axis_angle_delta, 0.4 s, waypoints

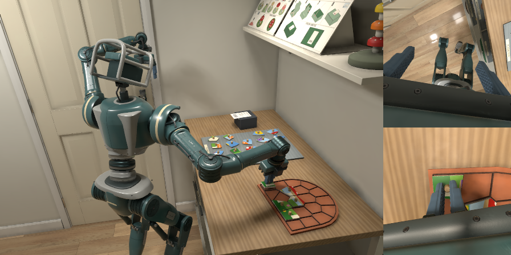R 168 -632 45, 15 22 -96, 79 -61 -1, 11. L 386 158 388, 0 0 -100, 0 -100 0, 110. Base. Camera -866 -915 834, 76 48 -44, 51 -86 -7

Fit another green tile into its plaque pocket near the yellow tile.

right position: 0.0 0.0 -1.2; rotation: 0.54 -0.67 -0.51 0.6; gripper: 0.0
left position: 0.0 0.0 0.0
base: 0.0 0.0 0.0
